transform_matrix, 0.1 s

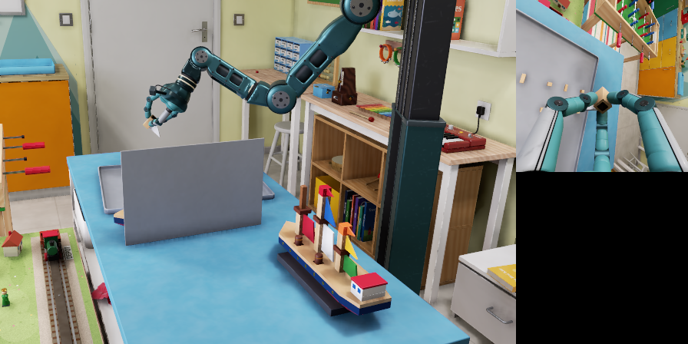R 679 -14 191, 66 -27 -70, 7 -91 42, 18, tips 0 -17 152, 15 9 152, -16 9 152. Base. Camera 289 1635 624, 3 -94 -34, -100 -5 3
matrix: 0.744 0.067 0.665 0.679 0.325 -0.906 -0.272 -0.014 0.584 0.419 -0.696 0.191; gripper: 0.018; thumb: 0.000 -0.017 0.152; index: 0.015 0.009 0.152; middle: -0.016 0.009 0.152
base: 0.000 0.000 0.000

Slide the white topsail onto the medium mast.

matrix: 0.555 0.250 0.793 0.674 0.607 -0.774 -0.181 0.026 0.568 0.582 -0.581 0.215; gripper: 0.003; thumb: 0.000 -0.008 0.148; index: 0.002 0.003 0.146; middle: -0.003 0.002 0.145
